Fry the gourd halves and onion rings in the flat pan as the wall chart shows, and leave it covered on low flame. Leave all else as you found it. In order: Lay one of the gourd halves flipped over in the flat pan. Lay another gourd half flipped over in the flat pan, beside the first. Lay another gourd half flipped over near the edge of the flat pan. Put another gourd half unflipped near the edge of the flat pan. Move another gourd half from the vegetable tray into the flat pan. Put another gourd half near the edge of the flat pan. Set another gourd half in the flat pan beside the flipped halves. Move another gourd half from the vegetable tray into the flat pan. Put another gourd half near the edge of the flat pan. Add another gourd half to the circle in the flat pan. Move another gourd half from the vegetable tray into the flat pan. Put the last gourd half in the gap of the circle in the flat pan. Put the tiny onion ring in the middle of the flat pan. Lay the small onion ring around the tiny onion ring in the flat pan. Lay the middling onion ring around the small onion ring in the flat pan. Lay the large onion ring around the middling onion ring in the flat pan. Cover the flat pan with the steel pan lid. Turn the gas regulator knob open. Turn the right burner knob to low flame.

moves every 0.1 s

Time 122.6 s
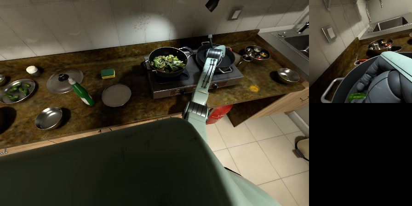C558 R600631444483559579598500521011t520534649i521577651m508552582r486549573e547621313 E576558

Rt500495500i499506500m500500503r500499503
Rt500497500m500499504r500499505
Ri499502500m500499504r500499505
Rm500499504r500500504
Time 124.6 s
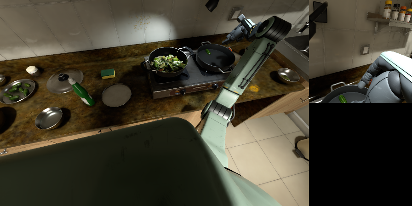C557 R601590410470583547558476578017t519531649i520581650m508552589r486548579e566612308 E576558

R501490485496490495500
R500497496
hold
hold
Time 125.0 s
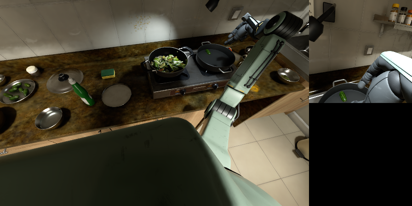C558 R601588407470585543553477582017t519531649i520581650m508552589r486548579e569610308 E576558

hold
B498500500
B494500500
B489500500
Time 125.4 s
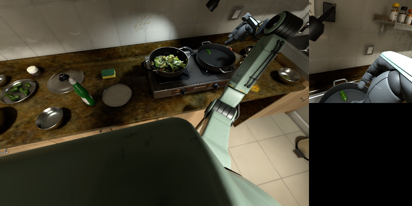C558 R601589407470585543553477582017t519531649i520581650m508552589r486548579e569610308 E576558

B485500499
B482500499
B478500499
B474500499
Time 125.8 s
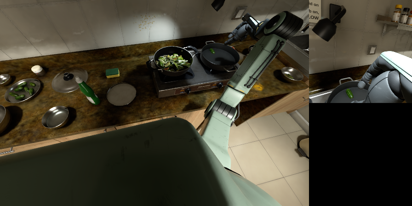C558 R601589407470585543553477582017t519531649i520581650m508552589r486548579e570610308 E576558

B471500498
B467500498
B463500498
B460500498
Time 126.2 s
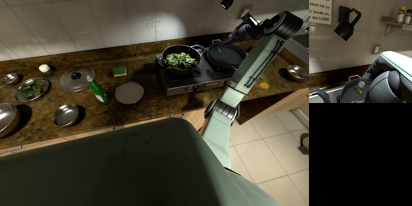C558 R601589407470585543553477582017t519531649i520581650m508552589r486548579e571610308 E576558

B458500497
B455500497
B452500497
B448500498
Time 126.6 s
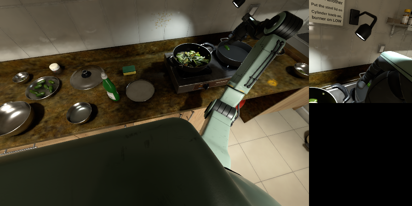C558 R601589407470585543553477582017t519531649i520581650m508552589r486548579e571610309 E576558

B446500497
B444500497
B442500497
B440500497
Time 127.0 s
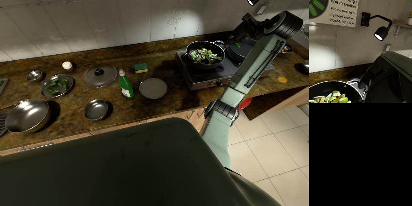C558 R601589407470585543553477582017t519531649i520581650m508552589r486548579e572610309 E576558

B439500497
B437500497
B435500496
B435500496
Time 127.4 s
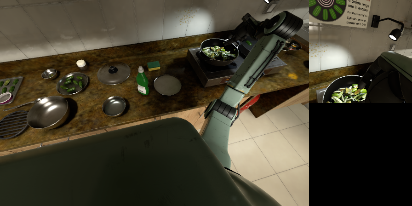C558 R601589407470585543553477582017t519531649i520581650m508552589r486548579e569610308 E576558

B434500496
B433500497
B433501497
B433501496
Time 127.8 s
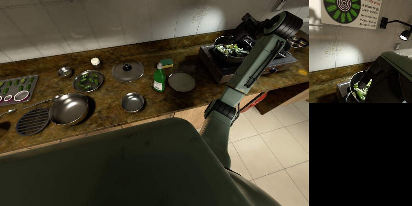C558 R601589407470585543553477582017t519531649i520581650m508552589r486548579e569610308 E576558

B433500498
B433500499
B435500497
B435500496
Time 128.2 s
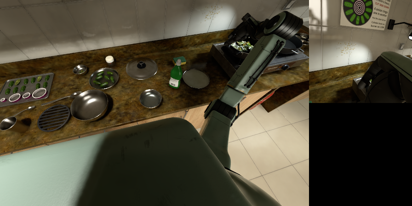C558 R601588407470585543553477582017t519531649i520581650m508552589r486548579e573610309 E576558

B436500497
B437500496
B439500496
B440500497
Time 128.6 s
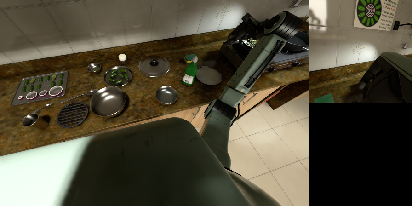C558 R601588407470585543553477582017t519531649i520581650m508552589r486548579e572610309 E576558

B443500497
B445500497
B447500497
B449500498
